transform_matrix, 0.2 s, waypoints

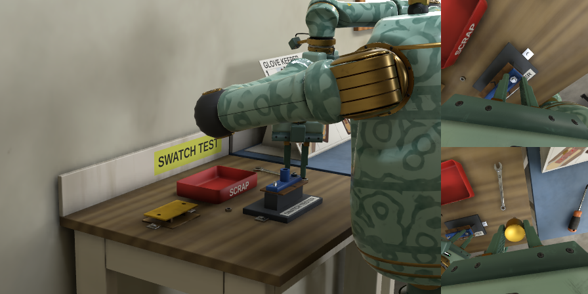R 406 -287 1061, 1 1 -100, 0 -100 -1, 37. L 349 -70 936, 0 1 -100, -86 -50 -1, 24. Base. Camera -387 1345 1387, 54 -81 -24, -83 -56 1
right matrix: 1.000 0.000 0.006 0.406 0.000 -1.000 0.007 -0.287 0.006 -0.007 -1.000 1.061; gripper: 0.037
left matrix: 0.504 -0.864 0.004 0.349 -0.864 -0.503 0.009 -0.070 -0.006 -0.008 -1.000 0.936; gripper: 0.024
base: 0.000 0.000 0.000

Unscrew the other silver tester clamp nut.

right matrix: 1.000 0.000 0.006 0.406 0.000 -1.000 0.006 -0.287 0.006 -0.006 -1.000 1.062; gripper: 0.032
left matrix: 0.505 -0.863 0.005 0.349 -0.863 -0.505 0.008 -0.071 -0.005 -0.009 -1.000 0.937; gripper: 0.000
